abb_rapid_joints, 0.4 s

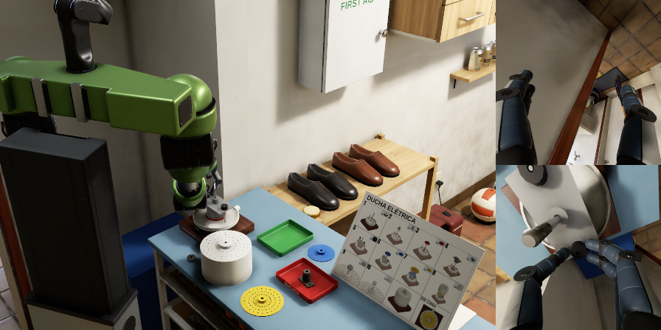R joints -28 35 62 -38 -88 -103, 646 3 1001, -1 0 -100, -64 77 1, 23, tips 0 -21 145, 12 19 146, -12 19 146. L joints 41 36 77 -30 -114 -46, 532 686 1112, 33 34 -88, -94 6 -33, 126, tips 0 75 145, 12 -74 147, -12 -74 147. Torso joints 771. Base. Camera -995 -764 2129, 82 30 -49, 34 -94 -2
T_ROB_R: MoveAbsJ [-27.9,34.6,61.9,-38.4,-87.8,-103.4], vmax, fine, tool0;
T_ROB_R: g_MoveTo 23.0;
T_ROB_R: Set_thumb [0.0,-21.1,144.7];
T_ROB_R: Set_index [11.5,18.8,146.1];
T_ROB_R: Set_middle [-11.5,19.2,145.7];
T_ROB_L: MoveAbsJ [41.0,36.4,76.9,-30.0,-114.0,-46.1], vmax, fine, tool0;
T_ROB_L: g_MoveTo 126.1;
T_ROB_L: Set_thumb [0.0,75.2,145.4];
T_ROB_L: Set_index [11.5,-74.1,146.5];
T_ROB_L: Set_middle [-11.5,-74.1,146.5];
Set_torso [771.5];
Set_base [0.0,0.0,0.0];

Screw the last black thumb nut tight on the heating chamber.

T_ROB_R: MoveAbsJ [-23.6,25.5,76.8,-12.5,-64.3,-160.9], vmax, fine, tool0;
T_ROB_R: g_MoveTo 19.8;
T_ROB_R: Set_thumb [0.0,-18.9,145.7];
T_ROB_R: Set_index [11.5,16.5,147.1];
T_ROB_R: Set_middle [-11.5,17.5,146.7];
T_ROB_L: MoveAbsJ [41.0,36.4,76.7,-30.0,-113.9,-46.0], vmax, fine, tool0;
Set_base [0.0,-0.1,0.0];
